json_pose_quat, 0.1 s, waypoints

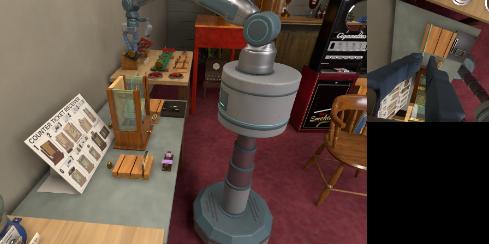R 635 -462 412, 3 0 -100, -99 13 -3, 13. Base. Camera 414 949 743, -6 -85 -52, -100 5 2
{"arm": {"position": [0.635, -0.462, 0.412], "rotation": [0.009, -0.658, 0.753, -0.011], "gripper": 0.013}, "base": [0.000, 0.000, 0.000]}

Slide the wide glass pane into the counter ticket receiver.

{"arm": {"position": [0.635, -0.463, 0.367], "rotation": [0.010, -0.659, 0.752, -0.012]}, "base": [-0.001, -0.001, 0.000]}
